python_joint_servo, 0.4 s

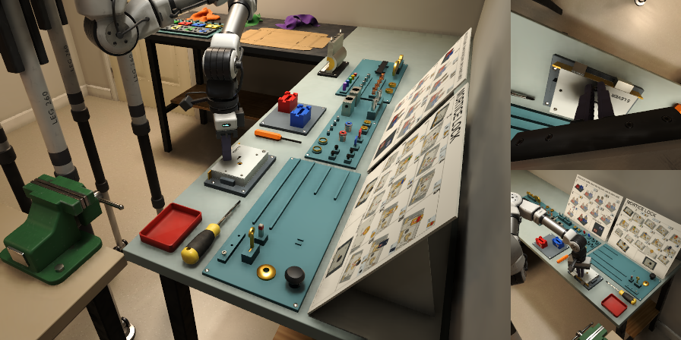R joints -60 105 102 138 89 71 70, 561 -36 41, 0 0 -100, -56 83 0, 8. Torso joints 624. Camera 967 -723 529, -36 75 -56, 91 42 -2
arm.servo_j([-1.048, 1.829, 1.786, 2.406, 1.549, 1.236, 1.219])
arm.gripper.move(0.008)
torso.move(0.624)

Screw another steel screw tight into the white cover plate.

arm.servo_j([-1.049, 1.825, 1.781, 2.406, 1.550, 1.244, 2.165])
arm.gripper.move(0.000)
